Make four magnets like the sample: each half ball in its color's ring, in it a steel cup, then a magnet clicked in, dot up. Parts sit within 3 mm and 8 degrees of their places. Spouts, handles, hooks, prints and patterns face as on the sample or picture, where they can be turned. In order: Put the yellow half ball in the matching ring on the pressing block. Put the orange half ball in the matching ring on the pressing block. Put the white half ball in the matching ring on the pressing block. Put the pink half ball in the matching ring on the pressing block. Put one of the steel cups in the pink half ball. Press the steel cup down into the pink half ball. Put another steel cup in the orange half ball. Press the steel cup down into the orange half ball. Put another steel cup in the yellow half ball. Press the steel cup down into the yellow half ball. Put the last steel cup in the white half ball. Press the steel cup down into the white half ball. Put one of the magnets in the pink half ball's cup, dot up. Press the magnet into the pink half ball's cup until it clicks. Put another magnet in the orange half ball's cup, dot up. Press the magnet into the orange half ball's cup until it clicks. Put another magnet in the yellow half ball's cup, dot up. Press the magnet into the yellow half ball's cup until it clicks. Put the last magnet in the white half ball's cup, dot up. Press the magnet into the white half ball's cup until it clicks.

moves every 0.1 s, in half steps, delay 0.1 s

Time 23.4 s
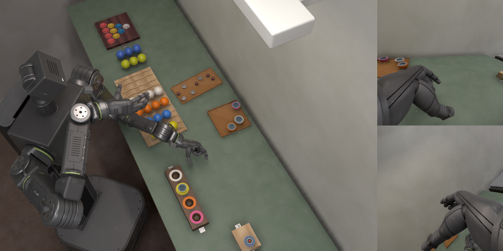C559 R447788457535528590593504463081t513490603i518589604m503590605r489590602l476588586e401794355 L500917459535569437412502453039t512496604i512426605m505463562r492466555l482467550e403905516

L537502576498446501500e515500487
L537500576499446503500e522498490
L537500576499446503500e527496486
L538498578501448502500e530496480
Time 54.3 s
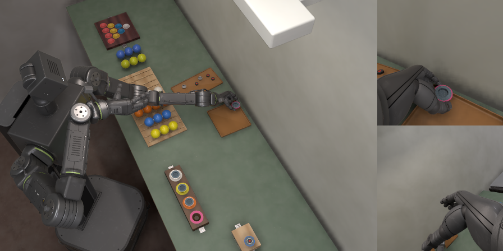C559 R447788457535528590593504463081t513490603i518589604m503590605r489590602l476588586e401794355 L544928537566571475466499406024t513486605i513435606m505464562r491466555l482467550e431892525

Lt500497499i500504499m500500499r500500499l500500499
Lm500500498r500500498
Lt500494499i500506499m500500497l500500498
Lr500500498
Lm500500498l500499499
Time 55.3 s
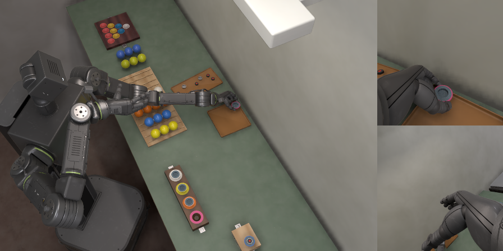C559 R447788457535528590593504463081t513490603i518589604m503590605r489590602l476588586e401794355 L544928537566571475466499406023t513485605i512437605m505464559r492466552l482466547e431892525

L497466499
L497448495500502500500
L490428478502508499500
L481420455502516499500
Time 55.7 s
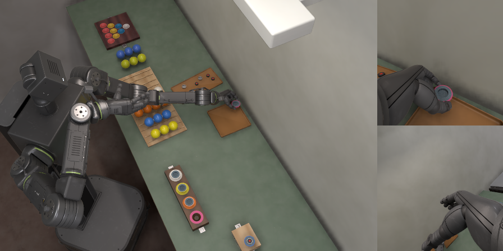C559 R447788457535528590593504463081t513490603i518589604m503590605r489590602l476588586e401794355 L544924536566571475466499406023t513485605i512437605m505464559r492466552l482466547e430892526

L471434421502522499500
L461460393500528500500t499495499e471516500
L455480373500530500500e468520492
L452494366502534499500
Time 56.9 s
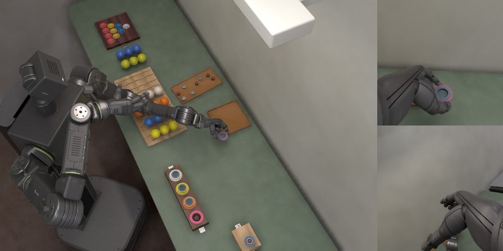C559 R447788457535528590593504463081t513490603i518589604m503590605r489590602l476588586e401794355 L525914483547571448425502434023t512485604i512437605m505464558r492466552l482466547e420898523

L453500363500544500500
L453500363500544500500
L453500363499544498500e520498472
L453500363501544497500e525496469
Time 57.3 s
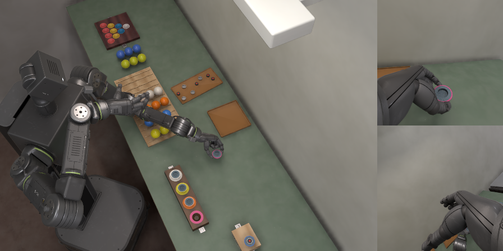C559 R447788457535528590593504463081t513490603i518589604m503590605r489590602l476588586e401794355 L519914464536571439413502451023t512485604i512437605m505464558r492466552l482466547e420899518

L453500363502542499500e526494463
L453500363502540499500e529492454
L453500363500540500500
L453500363500538500500
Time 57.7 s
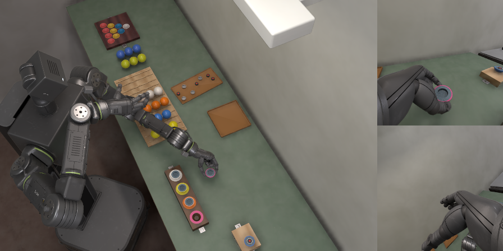C559 R447788457535528590593504463081t513490603i518589604m503590605r489590602l476588586e401794355 L510914439519571433403503475023t512485604i512437605m505464558r492466552l482466547e424899513

L453498363500536500500e536484442
L454498364499534498500e544476444
L457502372499530498500e550468449
L460510384500526500500e543470449
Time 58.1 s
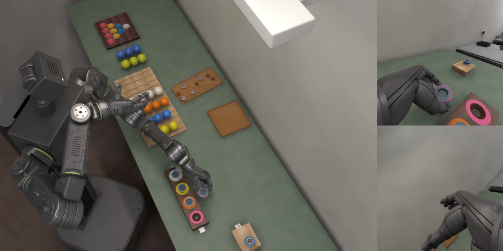C559 R447788457535528590593504463081t513490603i518589604m503590605r489590602l476588586e401794355 L503914417506572430400503495023t512485604i512437605m505464558r492466552l482466547e429897504

L469522408500518500500e528478452
L477536434502514499500
L485540460
L491538480
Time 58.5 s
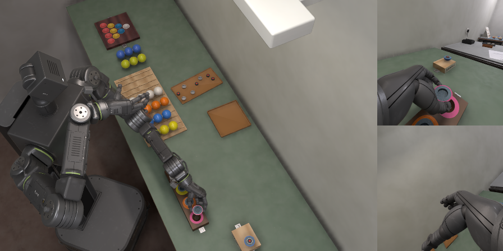C559 R447788457535528590593504463081t513490603i518589604m503590605r489590602l476588586e401794355 L497918400498572430400503507023t512485604i512437605m505464558r492466552l482466547e434893496

L494526492
hold
hold
L498500501
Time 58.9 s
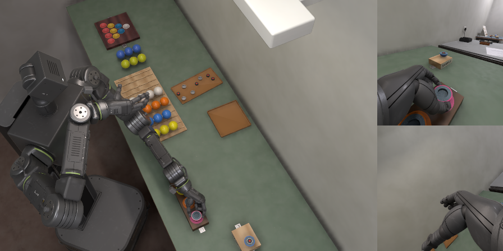C559 R447788457535528590593504463081t513490603i518589604m503590605r489590602l476588586e401794355 L496923397497572431400504509023t512485604i512437605m505464558r492466552l482466547e433893494

hold
Lt501495500
hold
hold
L499498503
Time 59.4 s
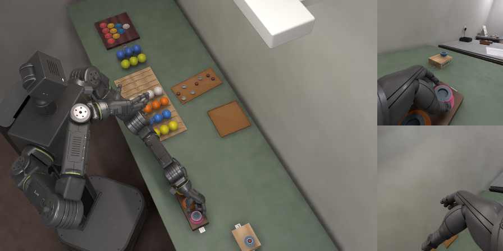C559 R447788457535528590593504463081t513490603i518589604m503590605r489590602l476588586e401794355 L496923397497572431400504509023t512486605i512437605m505464558r492466552l482466547e433893494

hold
L499498503
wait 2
L499504503
L499508503
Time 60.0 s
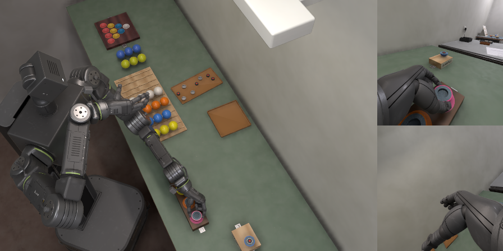C559 R447788457535528590593504463081t513490603i518589604m503590605r489590602l476588586e401794355 L497923398497572431400504509023t512486605i512437605m505464558r492466552l482466547e433893494

L497510502
L497508502
hold
L498502501t501496500i501503500
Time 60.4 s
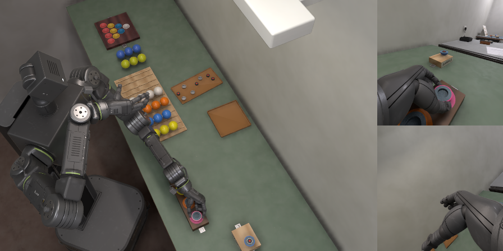C559 R447788457535528590593504463081t513490603i518589604m503590605r489590602l476588586e401794355 L497925398497572431400504509023t512486605i512437605m505464558r492466552l482466547e433893494

Lt500499500i500501500
Lt500501500i500499500
Li500499500
Lt499503500i500498500
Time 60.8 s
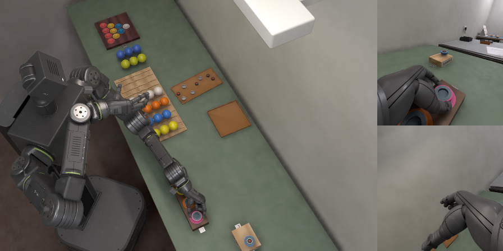C559 R447788457535528590593504463081t513490603i518589604m503590605r489590602l476588586e401794355 L497925398497572431400504509024t513486605i512436606m505464558r492466552l482466547e433893494

Lt499503500i500498500
Lt499507500i500494500m500500501r500500501
Lt499512500i500491500m500500502r500500502l500500501
Lt499513499m500500503r500501502l500501502
Lt499511499r500500502
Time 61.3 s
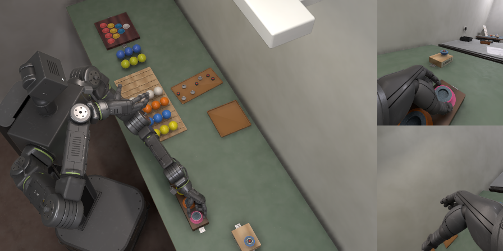C559 R447788457535528590593504463081t513490603i518589604m503590605r489590602l476588586e401794355 L497925398496572431400504509031t513490605i512430606m505464559r492466553l482466547e433893494

Lt499508499m500500502l501501502
L498498501i501500500r500500502
Lt499502500
L498496501t499497500
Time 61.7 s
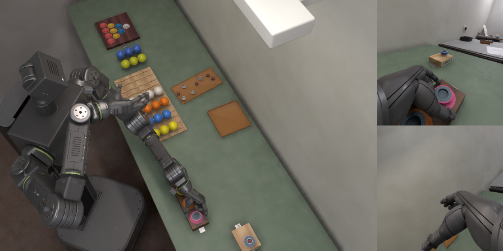C559 R447788457535528590593504463081t513490603i518589604m503590605r489590602l476588586e401794355 L497925398497572431400504509045t512502604i513426606m505464562r492466556l482468550e433893494

Lt500494501
hold
Lt501494501
hold
Lt500499500
L498494501
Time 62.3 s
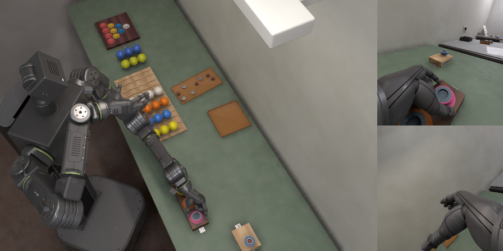C559 R447788457535528590593504463081t513490603i518589604m503590605r489590602l476588586e401794355 L497925398497572431400504509038t513495605i513426606m505464562r492466556l482468550e433893494

L498476501
L498452501
L498424501
L498406501
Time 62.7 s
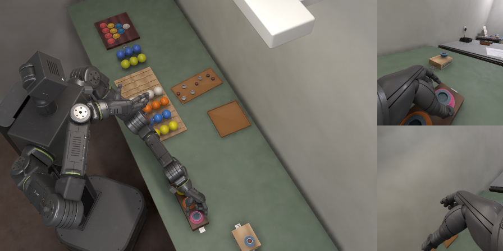C559 R447788457535528590593504463081t513490603i518589604m503590605r489590602l476588586e401794355 L497920398497572431400504509039t513495605i513426606m505464562r492466556l482468550e433893494

L498408501
L498424501e524484503
L497450499
hold
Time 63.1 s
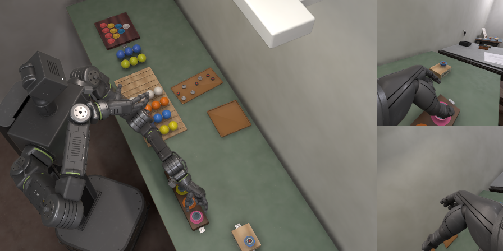C559 R447788457535528590593504463081t513490603i518589604m503590605r489590602l476588586e401794355 L497907398497572431400504509039t513496605i513426606m505464562r492466556l482468550e436891495

hold
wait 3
Li500499500
Lt500504500i500495500
Lt500509500i500490500
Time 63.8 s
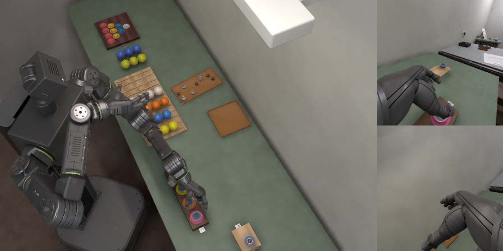C559 R447788457535528590593504463081t513490603i518589604m503590605r489590602l476588586e401794355 L497905398497572431400504509039t513495605i513426606m505464562r492466556l482468550e438890495

Lt500513499i500488499
Lt500511498i500491498
hold
hold
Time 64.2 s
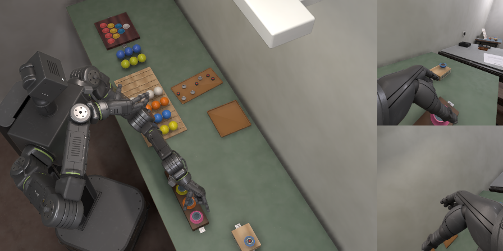C559 R447788457535528590593504463081t513490603i518589604m503590605r489590602l476588586e401794355 L497905398497572431400504509057t512507604i513413605m505464562r492466556l482468550e438890495

Li500497499
hold
hold
L498498526t500491500i500507500e506498527
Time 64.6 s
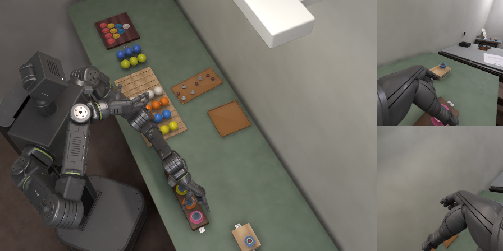C559 R447788457535528590593504463081t513490603i518589604m503590605r489590602l476588586e401794355 L497905398497572431400504509060t512510603i513412604m505464562r492466556l482468550e438890495

L497500553t500487496i500512496e504500553
L496502590500496500500t500484489i500511494e497504584
L493502618501494502500t500487488i500510488
L492504638502490503500t500489491i500510490
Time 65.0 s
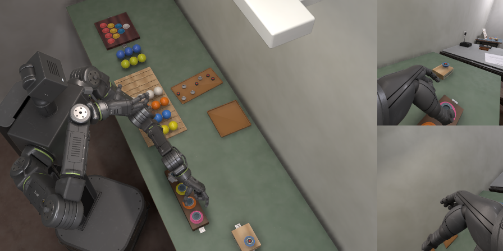C559 R447788456535528590593504463081t513490603i518589604m503590605r489590602l476588586e401794355 L497905404497572431400504508041t513497600i513424601m505464562r492466556l482468550e438891502

L490504649504490502500t501492496i501511494
L491504654504488502500t500498498i500503497
L491504654506488501500t501497499i501504499
L491504654506486501500i500502499r500500499e464472628
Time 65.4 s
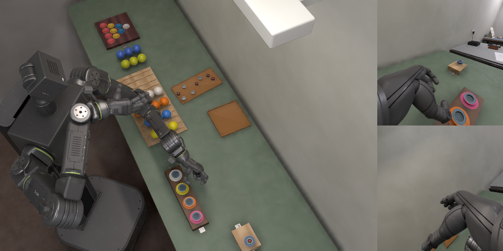C559 R447788457535528590593504463081t513490603i518589604m503590605r489590602l476588586e401794355 L496906427500573432400503503025t513486591i513435592m505464562r492466556l482468550e433892521

L491504654507486503500t500497500m500500498r500500498l500499499
L491504654507486503500t500499500i500500501m500499500r500500499l500499500
L491504654507486503500i500502500m500500499
L491504654507484503500i500501500m500500501r500500501l500500501
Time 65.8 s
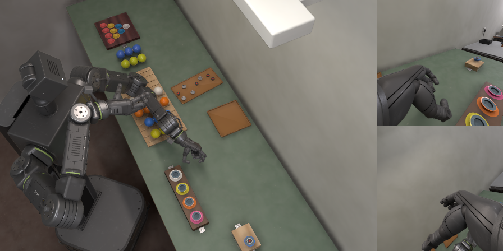C559 R447788457535528590593504463081t513490603i518589604m503590605r489590602l476588586e401794355 L495907448504575434400502496022t513484590i514437591m505464561r492466554l482467549e427887541

L492504655507484503500i500502500
L492504655507482503500i500499500
L492504655507482503500e453398597
L491504654507482503500i500499500
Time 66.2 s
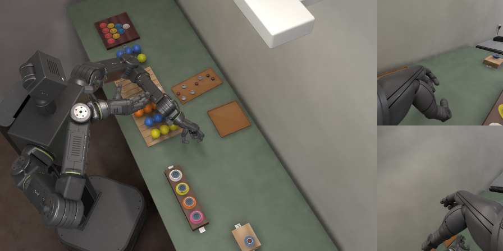C559 R447788457535528590593504463081t513490603i518589604m503590605r489590602l476588586e401794355 L494908476509577437401501486021t513484590i514438591m505463562r492466555l482467550e418875559

L491502654507484503500
L491502651507484503500
L492502648507484503500
L493502650508484502500
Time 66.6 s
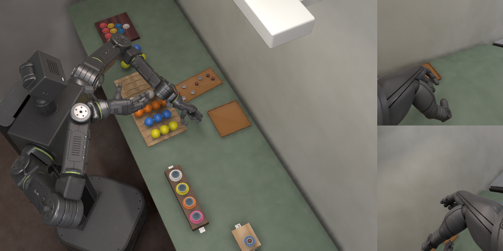C559 R447788457535528590593504463081t513490603i518589604m503590605r489590602l476588586e401794355 L493909501514579440403499477022t513484590i514437591m505463562r492466555l482467550e410858573

L492502653508484502500e429466524
L492502655507484500500e422490514
L491504658506484501500e424500508
L491510658506484501500e435506503
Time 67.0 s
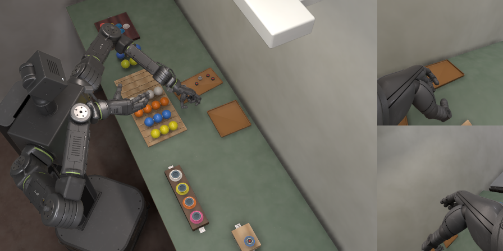C559 R447788457535528590593504463081t513490603i518589604m503590605r489590602l476588586e401794355 L492910521517581444405499470022t513484590i514437591m505463562r492466555l482467550e400850577

L492518655506486501500e448514499
L493538643506486501500e463532491
L494556623506488501500e474552484
L494570594504490499500e485558478
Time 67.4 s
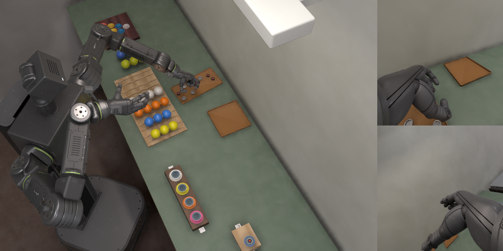C559 R447788457535528590593504463081t513490603i518589604m503590605r489590602l476588586e401794355 L491913549520583448407499462022t513484590i514437591m505463562r492466555l482467550e391852577

L494572569e499550481
L494562548503496501500
L496546534
L496528519
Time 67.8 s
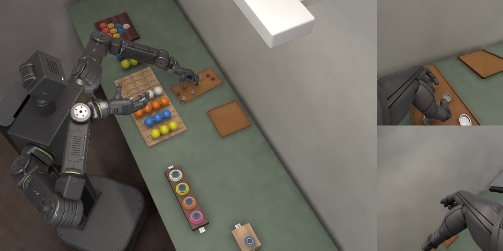C559 R447788457535528590593504463081t513490603i518589604m503590605r489590602l476588586e401794355 L490924562522584450409499458022t513484590i514437591m505463562r492466555l482467550e390860575

hold
hold
hold
hold
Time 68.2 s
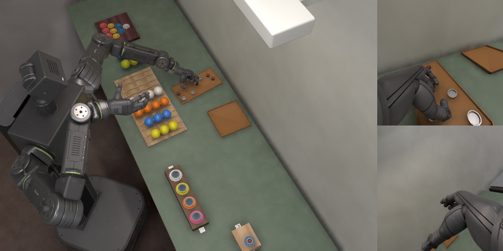C559 R447788457535528590593504463081t513490603i518589604m503590605r489590602l476588586e401794355 L490927564522584450409499458022t513484590i514437591m505463562r492466555l482467550e391861574

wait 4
L496496498
hold
hold
hold
L507500481
L514506467
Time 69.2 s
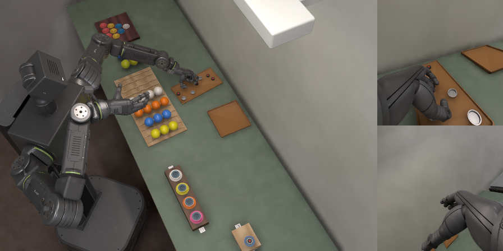C559 R447788457535528590593504463081t513490603i518589604m503590605r489590602l476588586e401794355 L490927564522584451409499458022t513484590i514437591m505463562r492466555l482467550e390861574

L516518460
L514530467
L507530478
L502526489
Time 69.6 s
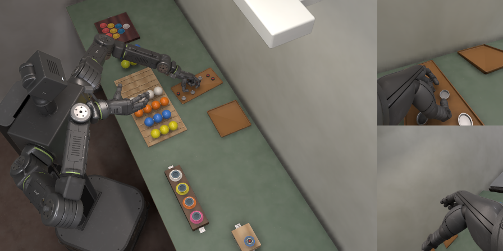C559 R447788457535528590593504463081t513490603i518589604m503590605r489590602l476588586e401794355 L492929560522584451409499458022t513484590i514437591m505463562r492466555l482467550e393863573

L499518496
L498512497
hold
hold
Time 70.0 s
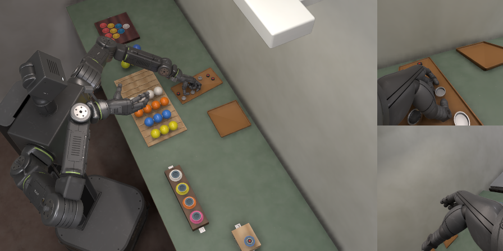C559 R447788457535528590593504463081t513490603i518589604m503590605r489590602l476588586e401794355 L493934558522584450409499458022t514484590i514437591m505463562r492466555l482467550e395865572

L497502499
Lt500497501i500502501
Lt500495501i500504501
Lt500495500
Li500505501
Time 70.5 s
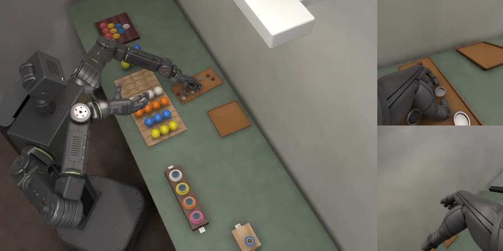C559 R447788457535528590593504463081t513490603i518589604m503590605r489590602l476588586e401794355 L493934558522584451409499458019t514482591i514439591m505463562r492466555l482467550e395865572

Li501505500
Lt500498500i501505500
Lt500498500i500505500
Lt500497500i500504500
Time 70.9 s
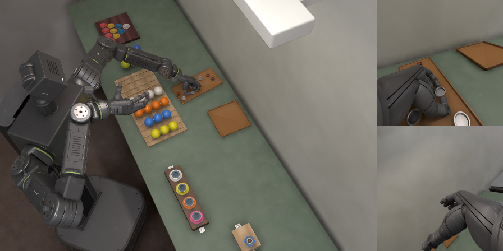C559 R447788457535528590593504463081t513490603i518589604m503590605r489590602l476588586e401794355 L493934558522584451409499458013t515479590i515445591m505463562r492466555l482467550e395865572

Lt500497500i500504500
Lt499499500i500501500
Lt499498499i500502499m500500498r500500498l500500498
Lm500500497
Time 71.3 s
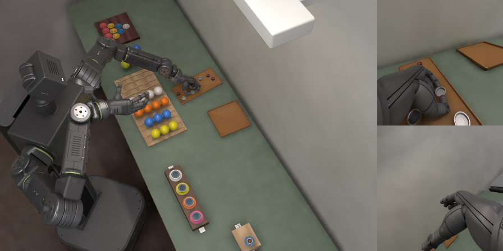C559 R447788457535528590593504463081t513490603i518589604m503590605r489590602l476588586e401794355 L493934558522584451409499458010t515478591i515447591m505463562r492466555l482467550e395865572

Lt500497499i501504499r500500497
Lm500500497l501500498
hold
Lm500500497r500500498l501500498
hold
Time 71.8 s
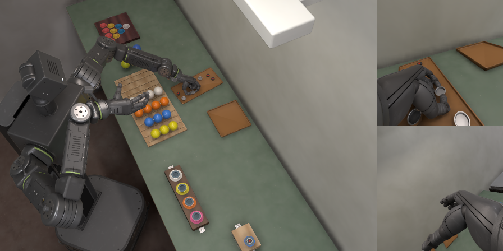C559 R447788457535528590593504463081t513490603i518589604m503590605r489590602l476588586e401794355 L493934558522584451409499458009t515477590i515447591m505463557r492466551l483467547e395865572

hold
L496496498
L496488498
L496468498r500499499l500499499
L499444498t499499499i500503499
L498414497500502500500
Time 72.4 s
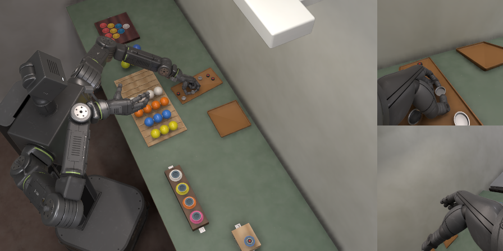C559 R447788457535528590593504463081t513490603i518589604m503590605r489590602l476588586e401794355 L493933558522584451409499458009t515477590i515447592m505463556r492466551l482467546e394864572

L498390489499504498500m500500501r500499500
L499386462499506498500l500500501e476486507
L499396431500508500500e483500500
L500428396500510500500e498514494
